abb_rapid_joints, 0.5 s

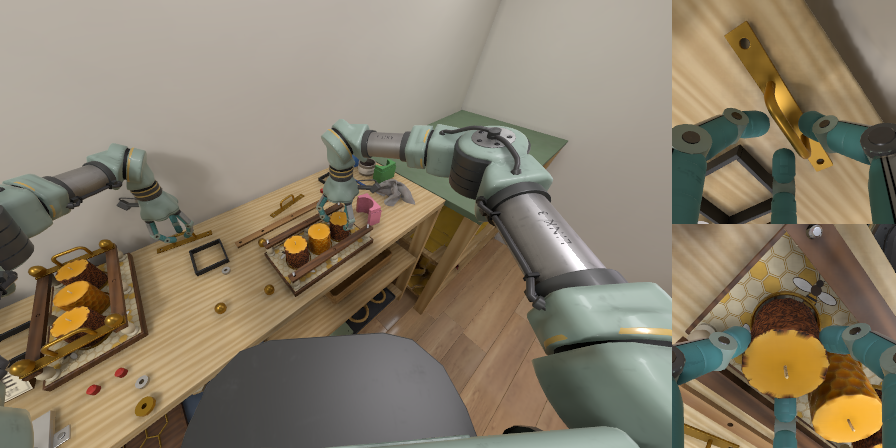R joints 96 11 -104 69 -109 96 63, 589 -48 86, 0 0 -100, -80 60 -1, 56, tips 0 -35 146, 31 19 146, -32 20 146. L joints 91 46 -104 56 -110 94 8, 596 442 43, 0 0 -100, 89 45 0, 25, tips 0 21 146, 18 -10 146, -18 -10 146. Torso joints 332. Base. Head -4 45. Camera 109 -3 549, 70 -5 -71, -6 -100 0
T_ROB_R: MoveAbsJ [96.0,11.4,-104.1,68.8,-109.2,95.8,63.5], vmax, fine, tool0;
T_ROB_R: g_MoveTo 56.4;
T_ROB_R: Set_thumb [0.0,-34.6,146.2];
T_ROB_R: Set_index [31.0,18.6,146.3];
T_ROB_R: Set_middle [-32.1,19.9,146.4];
T_ROB_L: MoveAbsJ [90.8,45.7,-104.4,56.2,-109.9,94.3,8.1], vmax, fine, tool0;
T_ROB_L: g_MoveTo 25.3;
T_ROB_L: Set_thumb [0.0,20.8,146.3];
T_ROB_L: Set_index [17.8,-10.3,146.4];
T_ROB_L: Set_middle [-17.8,-10.4,146.3];
Set_torso [332.0];
Set_base [0.0,0.0,0.0];
Set_head [-3.7,45.0];

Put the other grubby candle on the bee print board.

T_ROB_R: MoveAbsJ [96.0,11.4,-104.1,68.8,-109.2,95.8,63.4], vmax, fine, tool0;
T_ROB_R: g_MoveTo 41.8;
T_ROB_R: Set_thumb [1.0,-19.6,141.2];
T_ROB_R: Set_index [9.2,8.1,138.3];
T_ROB_R: Set_middle [-9.9,8.3,138.4];
T_ROB_L: MoveAbsJ [89.8,45.5,-104.0,55.7,-109.8,93.1,8.3], vmax, fine, tool0;
T_ROB_L: g_MoveTo 25.2;
T_ROB_L: Set_thumb [0.0,20.9,146.3];
T_ROB_L: Set_index [17.9,-9.9,146.8];
T_ROB_L: Set_middle [-18.0,-10.6,146.5];
